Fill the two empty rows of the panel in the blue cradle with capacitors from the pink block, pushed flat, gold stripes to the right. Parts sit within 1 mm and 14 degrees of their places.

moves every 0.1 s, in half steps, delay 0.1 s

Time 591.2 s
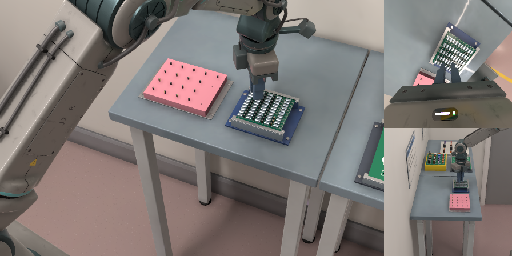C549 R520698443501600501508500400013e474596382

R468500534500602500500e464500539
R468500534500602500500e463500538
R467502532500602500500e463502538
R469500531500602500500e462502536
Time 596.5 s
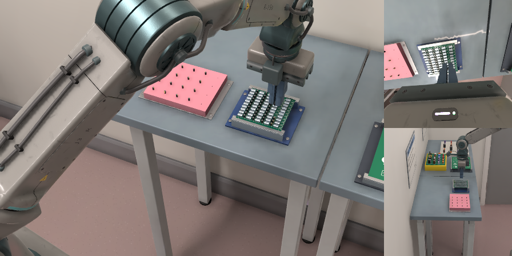C549 R530698435500600500588500453003e483599373

R500520500
R500514500
hold
R500502500
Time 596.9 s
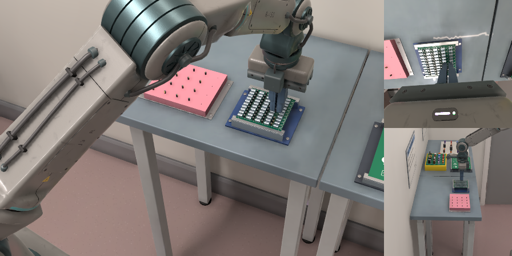C549 R531702435501600500590499457003e484601374

hold
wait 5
R500504500
R500508500
R500512500
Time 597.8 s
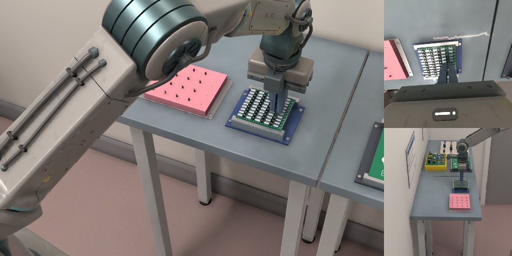C549 R531703435501600500590499457003e484601374

R500512500
hold
hold
hold
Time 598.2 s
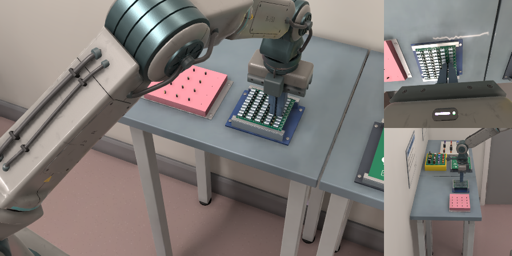C549 R531705435501600500590499457003e484602374

R500500500500500500510
hold
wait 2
R500498500
R500492500
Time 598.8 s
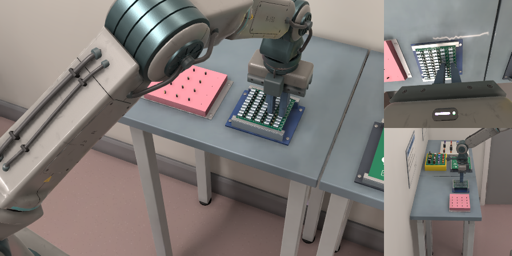C549 R531705435501600500590499457013e484602374

R498484501500498500500
R490476502500490500500
R477474507500478500500
R458478514500458500500e489482489
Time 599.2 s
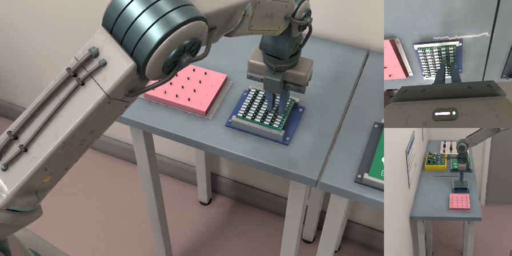C549 R530702435501600500591499459013e483601374

R439488519500440500500e489482489
R425494522500424500500e488482492
R414496526500414500500e486482497
R409498530500410500500e487486499
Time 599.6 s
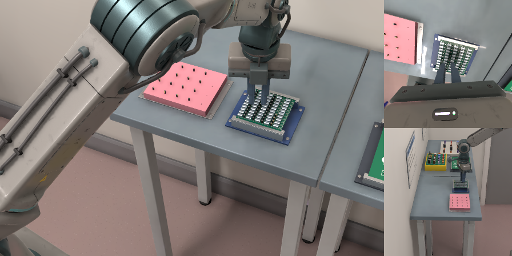C549 R519699438502600500600498496013e481597372

R408498528500410500500
R408500528500410500500
R410504528498410501500
R420508526499420503500
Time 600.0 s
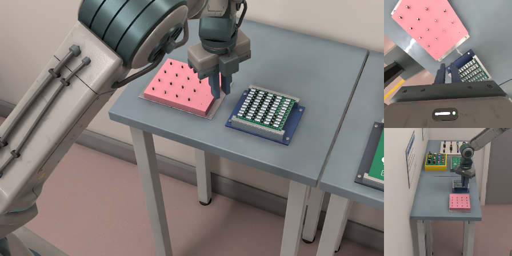C549 R501699444502600501583498555013e478594372

R433514521499432503500
R454524513501454502500
R471534507500470500500
R486534503
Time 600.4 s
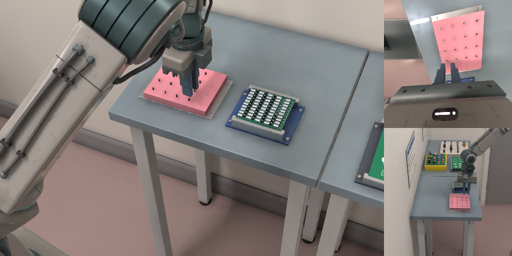C549 R487702448501600500548499588013e478595375

R496526501500496500500
R500514500
hold
hold
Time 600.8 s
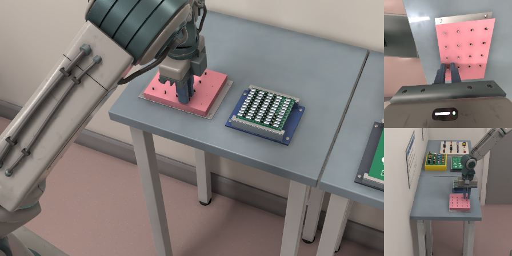C549 R486707449501600500543499590013e479598377

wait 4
R500500500500500500487
hold
hold
hold
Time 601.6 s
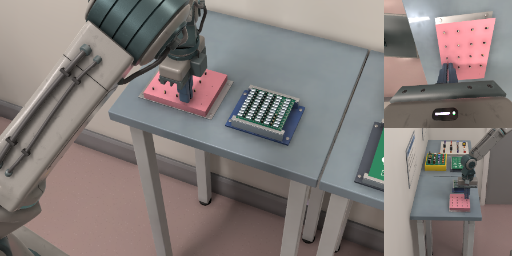C549 R486707449501600500543499590003e479598377

R500494500
R500484500
R500474500
R500470500e499490487
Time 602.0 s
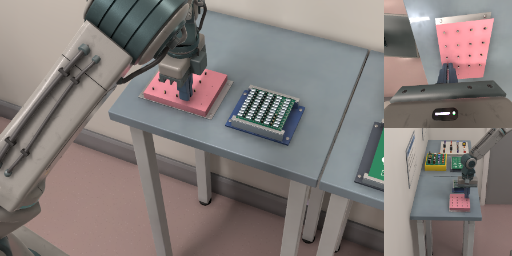C549 R486705449501600500543499590003e479597376

R506470498500506500500
R516468496500514500500
R533472492500530500500
R553478486500550500500
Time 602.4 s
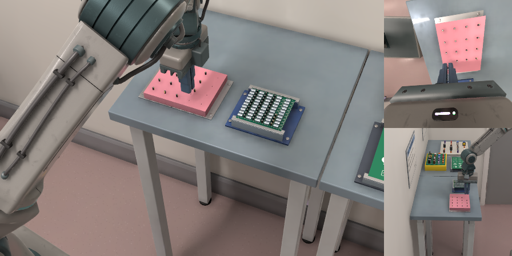C549 R488699448501600500549499587003e478595374

R570488482500568500500
R583494477500582500500
R591498476500588500500
R593500475500590500500
